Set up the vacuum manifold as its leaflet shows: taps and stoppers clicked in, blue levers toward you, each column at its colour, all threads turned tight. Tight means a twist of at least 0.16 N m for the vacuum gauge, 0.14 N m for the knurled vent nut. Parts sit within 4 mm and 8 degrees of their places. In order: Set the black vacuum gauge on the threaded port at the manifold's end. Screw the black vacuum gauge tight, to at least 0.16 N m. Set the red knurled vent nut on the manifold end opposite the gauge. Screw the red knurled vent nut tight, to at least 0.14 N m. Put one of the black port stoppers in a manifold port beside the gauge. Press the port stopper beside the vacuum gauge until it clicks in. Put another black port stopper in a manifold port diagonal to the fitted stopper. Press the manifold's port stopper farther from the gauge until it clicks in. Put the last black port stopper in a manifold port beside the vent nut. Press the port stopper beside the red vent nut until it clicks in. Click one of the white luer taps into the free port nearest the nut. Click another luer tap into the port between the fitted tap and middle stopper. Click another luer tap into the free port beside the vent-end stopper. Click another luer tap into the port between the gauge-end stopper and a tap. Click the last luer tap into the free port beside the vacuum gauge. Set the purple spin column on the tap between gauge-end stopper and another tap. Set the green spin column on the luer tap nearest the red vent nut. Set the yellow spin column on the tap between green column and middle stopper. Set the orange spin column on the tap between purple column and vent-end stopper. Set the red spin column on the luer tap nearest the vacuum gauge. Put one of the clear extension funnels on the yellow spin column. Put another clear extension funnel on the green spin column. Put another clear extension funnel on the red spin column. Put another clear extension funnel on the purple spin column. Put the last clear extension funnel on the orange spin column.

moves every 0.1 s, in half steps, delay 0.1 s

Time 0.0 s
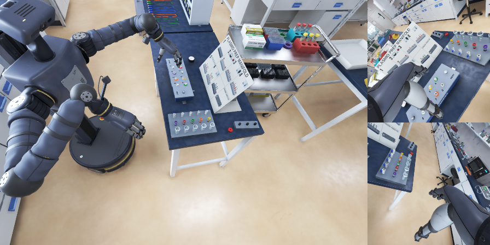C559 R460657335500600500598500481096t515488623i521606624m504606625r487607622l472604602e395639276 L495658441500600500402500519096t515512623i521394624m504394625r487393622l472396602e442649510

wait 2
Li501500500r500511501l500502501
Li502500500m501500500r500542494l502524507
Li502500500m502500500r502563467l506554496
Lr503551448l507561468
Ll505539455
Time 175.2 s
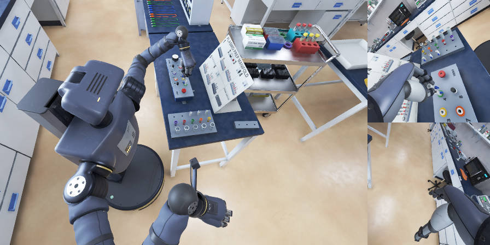C559 R539656262500600500599500483096t515488623i521606624m504606625r487607622l472604602e475639202 L520680449500600499441501581003t515461624i524443626m506443625r490458556l478459551e447680462

L502534549503470500500e474516492
L501528522503486500500
L501516504
hold
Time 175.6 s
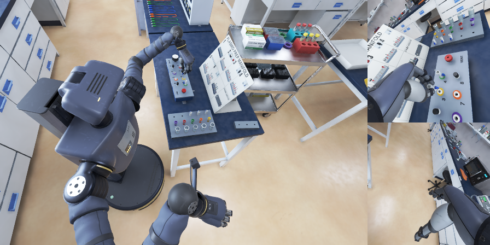C559 R539657262500600500599500483096t515488623i521606624m504606625r487607622l472604602e475640202 L520687458500600499426500567003t514461624i523443625m506443625r490457556l478458551e443683461

hold
hold
L500514503500520500500
L500524503500536500500
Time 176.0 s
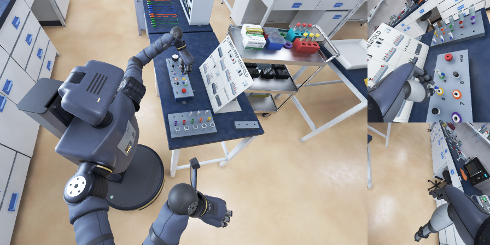C559 R539656262500600500599500483096t515488623i521606624m504606625r487607622l472604602e475640202 L520687458500600500426500567003t514461624i523443625m506443625r490457556l478458551e443683461

L500524503500528500500
L500518500
L497514500
L498512501
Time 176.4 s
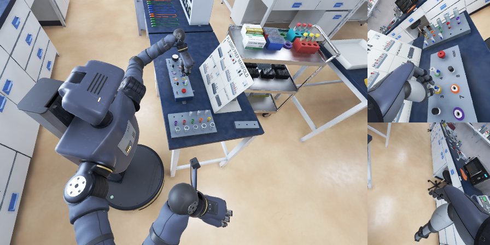C559 R539657262500600500599500483096t515488623i521606624m504606625r487607622l472604602e475640202 L520691459500600500439500579003t514461624i523443625m506443625r490457556l478458551e444682461

L500510503500500500500
hold
hold
hold
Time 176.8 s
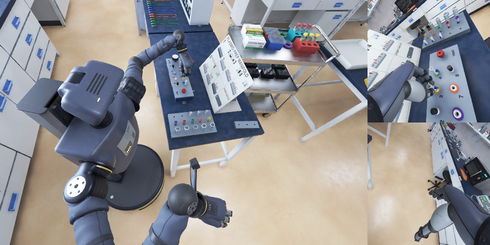C559 R539657261500600500599500483096t515488623i521606624m504606625r487607622l472604602e475640202 L520692459500600500439500580003t514461624i523443625m506443625r490457556l478458551e444683461

L498512501t501481492i498511496m500509496
L498518504t501479492m500510496
L496524505
L496528505
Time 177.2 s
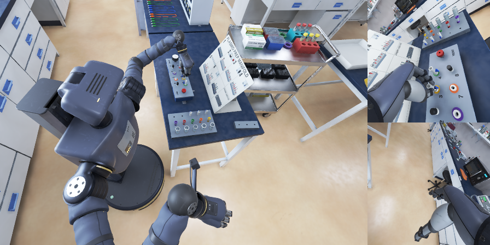C559 R538657261500600500599500483096t515488623i521606624m504606625r487607622l472604602e475640202 L520693459501600500440500580003t514461624i524443625m506443625r490457556l478458551e443683461

L496528505
L496522505
Lt504478491m499511495
hold
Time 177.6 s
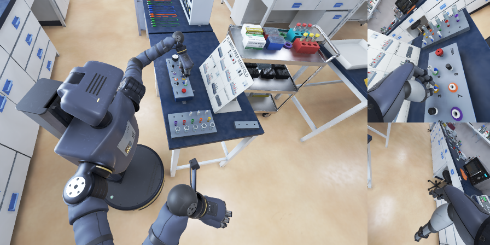C559 R538657261500600500599500483096t515488623i521606624m504606625r487607622l472604602e475640202 L520695459501600500440501580003t513461624i524444625m506443625r490457556l478458551e443684460

hold
L498518504
L500510503
L501502502
L500502500
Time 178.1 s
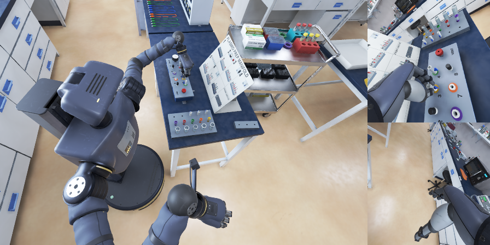C559 R538657261500600500599500483096t515488623i521606624m504606625r487607622l472604602e475640202 L520694459500600500440500580002t513461624i524443625m506443625r490457556l478458551e443684460

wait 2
L500502500t503484494i498508497m500508497
L500500500t501494498i499503499m500503499
Lt500501500i500499500m500499500
L500500500t500502500i500498500m500498500
L500490500t500503500i500497500m500497500
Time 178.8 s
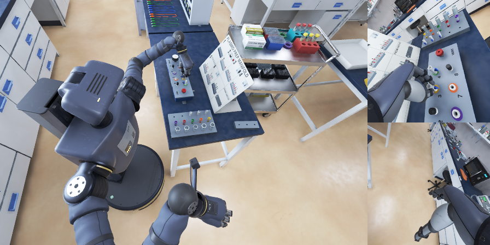C559 R539656262500600500599500483096t515488623i521606624m504606625r487607622l472604602e475640202 L520694459500600500439500580006t513463624i524442625m506442626r490457556l478458551e443684460

L500478497500502500500t500503500i500496500m500496500
L503462480500514500500t501511500i500489500m500489500r500500503l500502503e515478509
L507452457500528500500i500492500m500492500r500501503l500501503e525468513
L513458429500546500500r500502507l501502506e537462515
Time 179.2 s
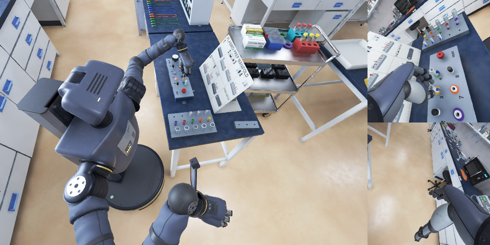C559 R539656262500600500599500483096t515488623i521606624m504606625r487607622l472604602e475639202 L520688456500600500445500584021t514470625i524434625m506434626r490458557l478459552e447679462

L516472407500560500500t501503500r500501503l501501503
L516486397500568500500r500500502l501502504
L517496394500570500500r500500502l501501503
L517504394498570501500r500500503
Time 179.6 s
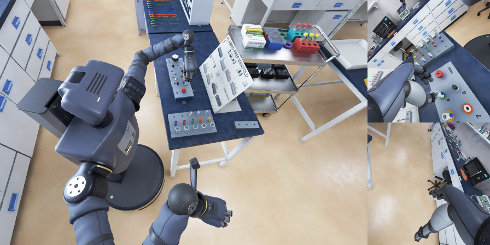C559 R539657262500600500599500483096t515488623i521606624m504606625r487607622l472604602e475639202 L524683436500600501487499599028t515475624i524432625m506431626r490459562l479461557e458670465

L517510394497570500500r500500502
L517516394497570500500r500500502l500500501
L518520395499570498500
L518526395499568498500
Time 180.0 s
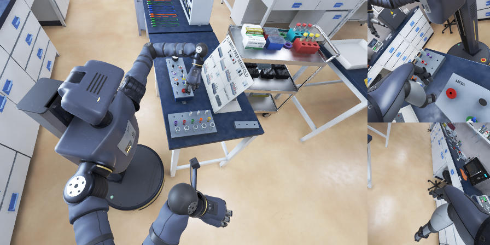C559 R539656262500600500599500483096t515488623i521606624m504606625r487607622l472604602e475639202 L527685416500600500532500595028t515475625i524432625m506431626r490459564l479461559e469658465

L517532398498566501500r500501501e603412456
L514536411498556501500e595430450
L512538430497544500500e576450451
L507534460499528498500e547470466
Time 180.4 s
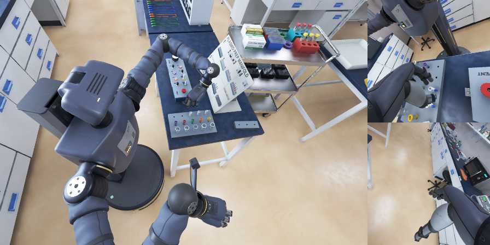C559 R539657261500600500599500483096t515488623i521606624m504606625r487607622l472604602e475639202 L531692394499600501574500567028t515475625i524432625m506431626r490460566l479461559e494636454

L504526482499514498500e524486482
L501514494
hold
hold
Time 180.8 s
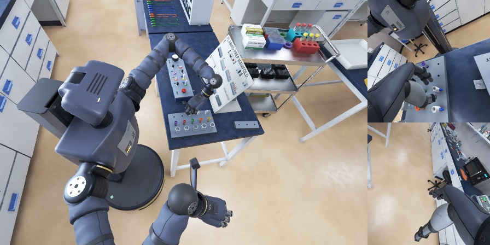C559 R539656262500600500599500483096t515488623i521606624m504606625r487607622l472604602e475640202 L532697390500600500581500559028t515475625i524432625m506431626r490460566l479461559e497635452

hold
L500512500t500494500i500505500m500506500
L500526503e503498498
L500528503i500506500m500506500e502496499
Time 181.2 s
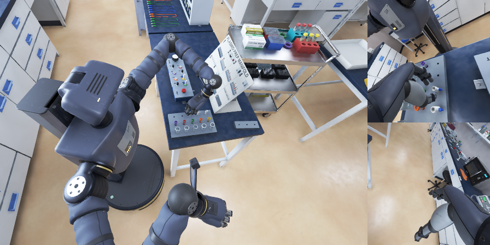C559 R539656261500600500599500483096t515488623i521606624m504606625r487607622l472604602e475640202 L532699390500600500581500559023t515472625i524434626m506434626r490460566l479461559e497635452

L498522501t500495500i500506500m500506500e503496498
L499516498t500496500i500506500m500506500e503496498
L500508500t500495500i500506500m500506500
Lt500495500i500506500m500506500
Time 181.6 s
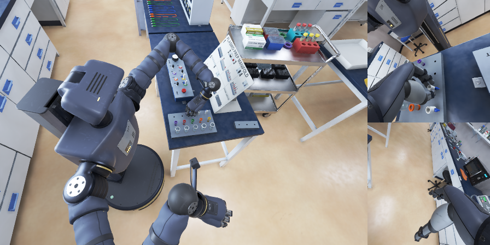C559 R539657261500600500599500483096t515488623i521606624m504606625r487607622l472604602e475639202 L532703390500600500581500559008t515466625i524442626m506443626r490460566l479461559e498634451

Lt500495500i500506500m500506500
Lt500498499i499504499m500502499
Lt500492497m500503497r500500499
Lt501486495i498504497m500505496r500500497l501499498
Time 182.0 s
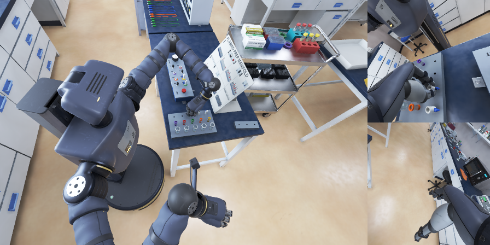C559 R539657261500600500599500483096t515488623i521606624m504606625r487607622l472604602e475639202 L532703390500600500581500559005t515465625i524446626m506445626r490460566l479461559e498634451

Lt501485495m500506497
L500498500t501489497m500505498r500500497l501500497
L500488500t501490497m499506498r500500497l501500497
L496476501500496500500
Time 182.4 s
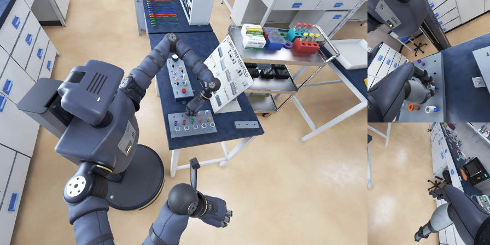C559 R539657261500600500599500483096t515488623i521606624m504606625r487607622l472604602e475639202 L532702390500600500581500559004t515464624i524445625m506444626r490460562l479461556e498634451

L480464507500476500500r500500497l500500498
L461454518500454500500r500500497l500500498
L446458529500434500500
L438468535500422500500m500506497r500499498l500499498
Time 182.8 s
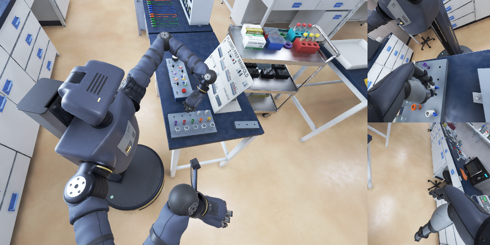C559 R539657261500600500599500483096t515488623i521606624m504606625r487607622l472604602e475639202 L526695392500600500564500576004t515464624i524445625m506445626r490460559l479461554e489637457

L439474539498414501500t501488496i499506498e371670536
L441476545498410501500t501486495i499507498m500507496r500499498e378668506
L440476559501406502500r500499499l500499499e384648481
L438476570501402502500e391628463
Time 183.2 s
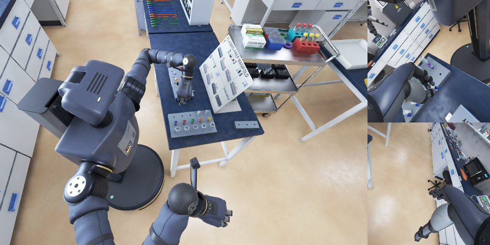C559 R539657262500600500599500483096t515488623i521606624m504606625r487607622l472604602e475640202 L514689402501600499506500600003t516463624i524445625m506445625r490459557l479460552e462669465

L445476583500406503500r499499499l500499499e404596458
L455480595500422503500r499499499e409548467
L468484603500444503500e415502482
L482486607502472503500e446484496
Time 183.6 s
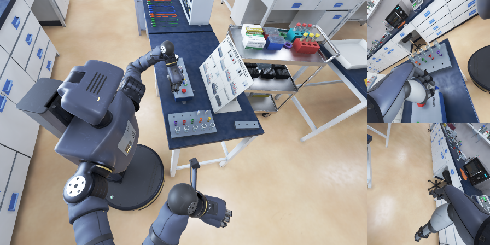C559 R539657262500600500599500483096t515488623i521606624m504606625r487607622l472604602e475639202 L502684423501600499442501582003t516463624i524445625m506445625r490458556l478458551e435690456

L499490610502490503500e484482505
L514496610e507482510
L524502603e515482513
L530510588e518482514
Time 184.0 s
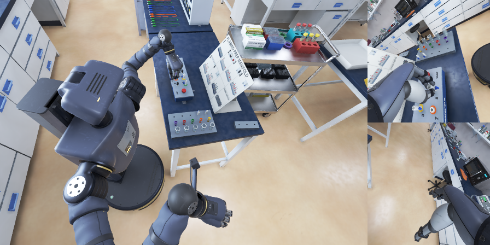C559 R539656262500600500599500483096t515488623i521606624m504606625r487607622l472604602e475639202 L502683443500600499438500578003t516463624i524445625m506445625r490458556l478458551e433688456

L529516564e517482512
L522518539
L512516519502502499500t500489496i498506498m500506497r500499500
L505508506t500490497
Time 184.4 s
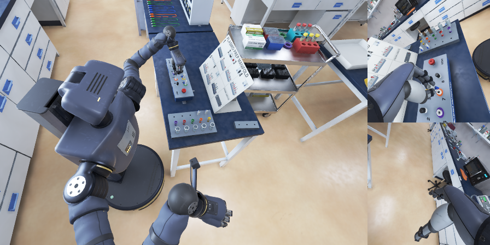C559 R539657262500600500599500483096t515488623i521606624m504606625r487607622l472604602e475639202 L507687455500600500439500579003t515463624i524445625m506445625r490458556l478458551e436685458

Lt500491497i498505498m500505498
hold
Li499505498
L502504499500504500500
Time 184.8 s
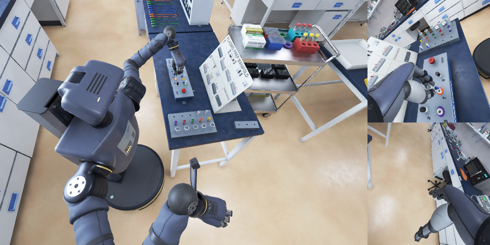C559 R539657262500600500599500483096t515488623i521606624m504606625r487607622l472604602e475639202 L507687455500600500439500579004t515464624i524445625m507444626r490457556l478458551e436685458

L500516497500512500500
L499524498500514500500
L500522500
L500516500
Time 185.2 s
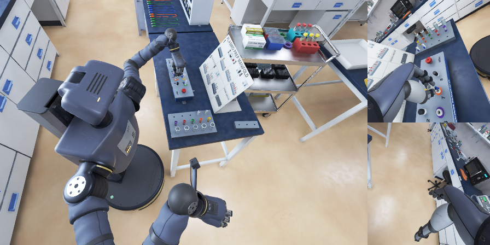C559 R539657262500600500599500483096t515488623i521606624m504606625r487607622l472604602e475639202 L507690455500600500445500583004t515464624i524445625m507444626r490457556l478458551e436686458

L498512501
L498510501
Lt501489496m499506497
Lt501487496i498506498m499507497
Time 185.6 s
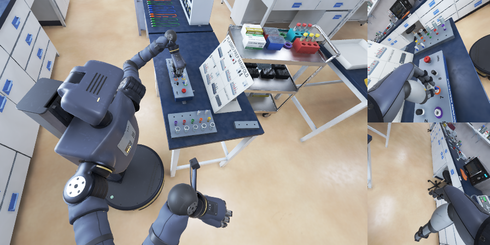C559 R539657261500600500599500483096t515488623i521606624m504606625r487607622l472604602e475639202 L507692455500600500445500583004t515464624i524445625m506445625r490457556l478458551e435687457

Lt501486496
Lm500507497
L498506501t502481493i498510496m500510495
L498514504t502479492i498511496
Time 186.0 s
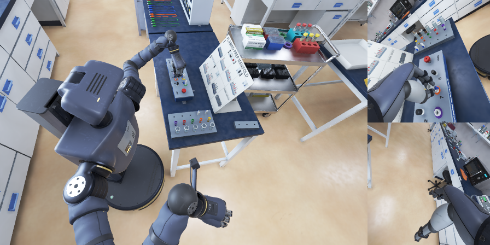C559 R538657261500600500599500483096t515488623i521606624m504606625r487607622l472604602e475639202 L507692455500600500445500583003t515463624i524445626m506445625r490457556l478458551e435687457

L496520505m499511495
L496524505
L496524505
L498520504
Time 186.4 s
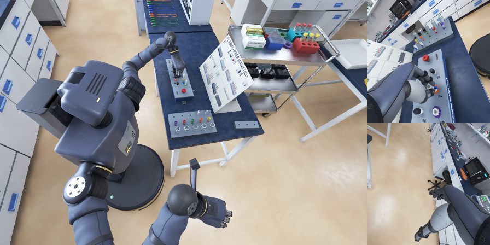C559 R538657261500600500599500483096t515488623i521606624m504606625r487607622l472604602e475639202 L507694455501600500445501583002t515463624i524446625m506445625r490457556l478458551e434688457

L498520504
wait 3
L498514504
L501506502
L500500500
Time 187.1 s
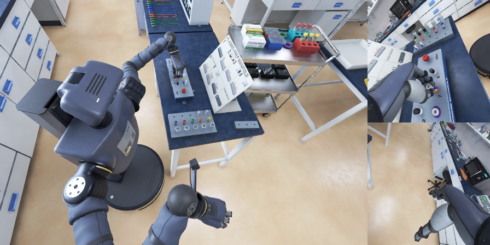C559 R538657261500600500599500483096t515488623i521606624m504606625r487607622l472604602e475640202 L507695456501600500445500583002t515462624i524446625m505445625r490457556l478458551e434688457

hold
L500502500
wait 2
L500500500t501488496i498506498m500506497
L500498500t500499500i500501500m500501500
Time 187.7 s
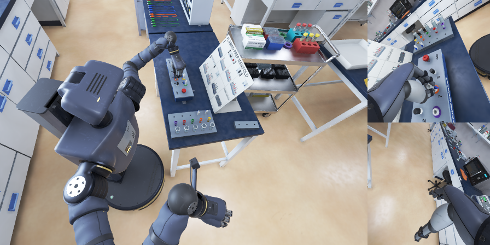C559 R539656262500600500599500483096t515488623i521606624m504606625r487607622l472604602e475639202 L507694455500600500445500583002t515463624i524445626m506445625r490457556l478458551e435688457

Lt500501500i500499500m500499500
L500498500t500502500i500498500m500497500
L500490500t500503499i500496499m500496499
L502476496500502500500t500507500i500492500m500492500r500501502l500501501
L511460479500514500500t500510500i500488500m500489500l500501503
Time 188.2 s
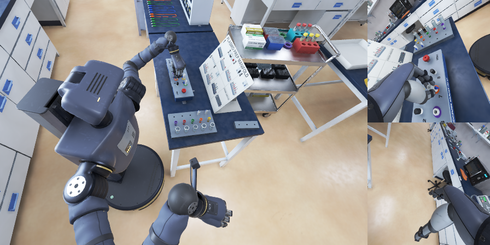C559 R539656262500600500599500483096t515488623i521606624m504606625r487607622l472604602e475639202 L507693455500600500445500583008t515466624i524443626m506442626r490457556l478458551e435688457

L524454459500526500500t500507500i499491500r500502506
L540460434500540500500m501496500r500501504l501501506e551454527
L551474415500550500500
L554488406500556500500r500500502l500500503
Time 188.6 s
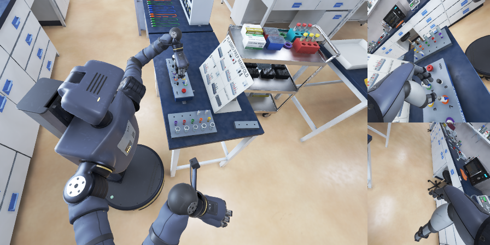C559 R539657262500600500599500483096t515488623i521606624m504606625r487607622l472604602e475640202 L514684445500600500465500594028t515474624i524432625m506432626r490459562l478460556e446678463

L554496403500558500500r500500502l500500502
L554504403500558500500r500500502
L555510404497558500500r500500502
L555516404497558500500r500500502
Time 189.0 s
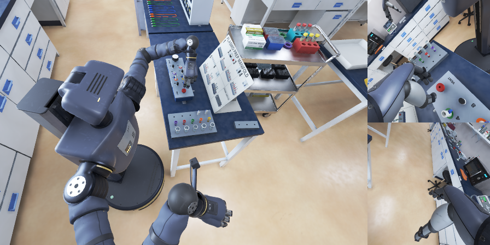C559 R539656262500600500599500483096t515488623i521606624m504606625r487607622l472604602e475640202 L524683427500600501502499600028t515474624i523432625m506432626r490459564l478460559e459667465

L555520404499558498500r500500502l501501501
L554526406499558498500
L553530408499556498500
L547536421499548498500e600420440
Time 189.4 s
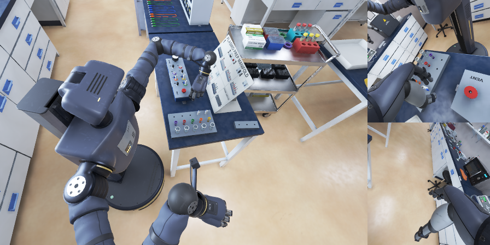C559 R539656262500600500599500483096t515488623i521606624m504606625r487607622l472604602e475640202 L535687407500600501544500590028t515474624i523432625m506432626r490460566l479461560e481646462

L538538438499538498500
L523534462499524498500
L509528483499512498500
L502514496
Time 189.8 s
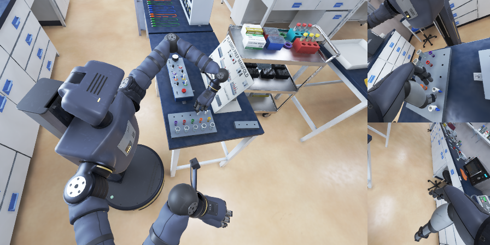C559 R539657261500600500599500483096t515488623i521606624m504606625r487607622l472604602e475639202 L544695393500600501568500574028t515474624i523432625m506432626r490460566l479461560e499634450

L500504500
L500500500500500500500
hold
L500502500t500497500i500504500m500505500
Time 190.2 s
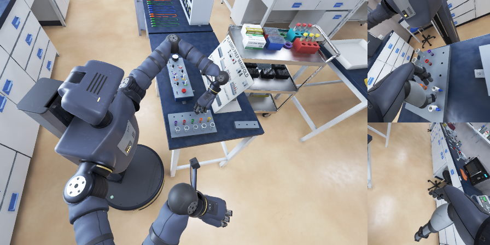C559 R539656262500600500599500483096t515488623i521606624m504606625r487607622l472604602e475639202 L544697392500600500569500572028t515474624i523432625m506432626r490460566l479461560e500635450

L499512498t500496500i500505500
L499524498t500496500i500505500m500506500e505498496
L499528498t500496500i500505500m500506500e505492494
L500524500t500497500i500505500m500506500e504492495
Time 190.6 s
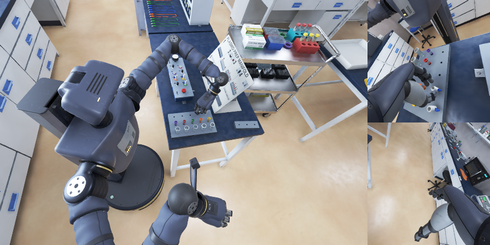C559 R539656262500600500599500483096t515488623i521606624m504606625r487607622l472604602e475639202 L544700392500600500569500572018t515471624i524437625m507438626r490460566l479461560e501634449

L500514500t500497500i500505500m500506500
L500506500t500496500i500505500m500506500
Lt500496500i500505500m500506500
Lt500496500i500505500m500505499
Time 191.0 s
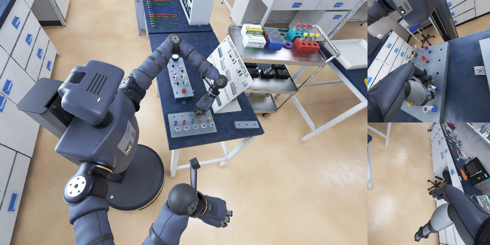C559 R539656262500600500599500483096t515488623i521606624m504606625r487607622l472604602e475639202 L544703392500600500569500572008t515467624i524443626m507445626r490460566l479461560e502634449

Lt500501500i500506500m500501499
Lt500495499i500502499m499503498l500500499
Lt501489497i499503498m499505498r500500498l500500498
Lt501487496m499506498r500500497l501500497
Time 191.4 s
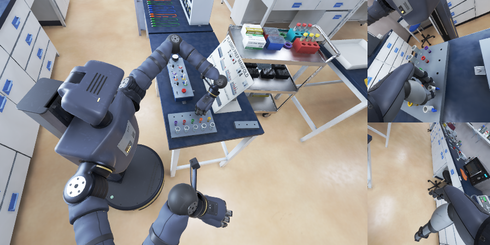C559 R539657261500600500599500483096t515488623i521606624m504606625r487607622l472604602e475639202 L544703392500600500569500572006t515468625i524446626m506446626r490460566l479461560e502634449

Li499504498
L500490500i499506498m500506497r500500497l501499497
L497478502500498500500t500491497m500507497r500500497
L491460515500492500500l500500498
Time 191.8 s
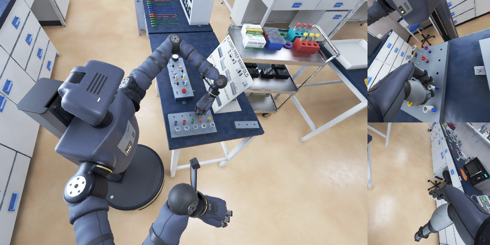C559 R539657261500600500599500483096t515488623i521606624m504606625r487607622l472604602e475639202 L544702392500600500569500572004t516465624i524445625m506447626r490460562l479461556e501633449

L484448532500482500500t500490497m500506497r500500497l500500498
L473444556500468500500
L462448575500456500500i498505498r500499497l500499498
L456456584500450500500
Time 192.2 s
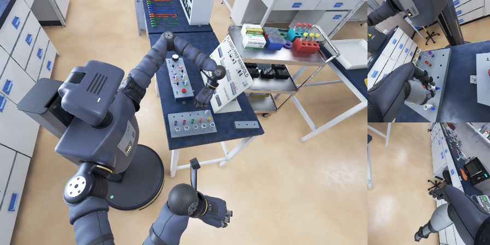C559 R539657261500600500599500483096t515488623i521606624m504606625r487607622l472604602e475639202 L541692399500600500558500581004t515465624i524446625m507447626r490460559l479460554e491635455

L456462587501448502500t500487496i498506498m499507497r500499498l500499498
L456464587501448502500t501486496i498507498
L454468588501446502500t501485495i498507497r499499499l500499499e431622508
L452472592501446502500i498508497m499508496l500499499e438604498
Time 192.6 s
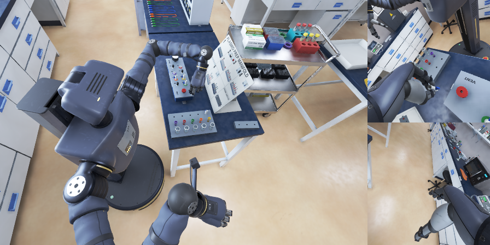C559 R539656262500600500599500483096t515488623i521606624m504606625r487607622l472604602e475640202 L531683417501600500524500597004t516465624i524445626m506447626r490459557l479459552e471658465

L452476595501444502500r500499499e450582491
L452480595501444502500r500499499e445556492
L454482594501444502500e442532494
L452486595501444502500e432510497
